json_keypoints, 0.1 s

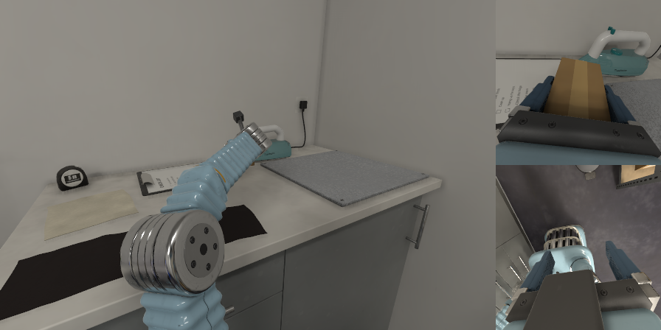R 424 -202 914, 0 0 -100, 0 -100 0, 94. L 352 743 992, 30 89 -35, 95 -32 0, 82. Camera 17 83 1184, 46 83 -31, 87 -48 0
{"right": {"points": [424.5, -202.1, 1034.0, 424.3, -145.2, 914.0, 424.3, -259.2, 914.0]}, "left": {"points": [316.0, 636.3, 1034.0, 400.4, 726.7, 992.6, 303.4, 759.3, 992.3]}}

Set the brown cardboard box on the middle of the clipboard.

{"right": {"points": [424.4, -202.4, 1034.0, 424.3, -145.4, 914.0, 424.3, -259.4, 913.9]}, "left": {"points": [275.6, 671.1, 1031.0, 345.7, 769.5, 990.5, 262.5, 791.1, 990.1]}}
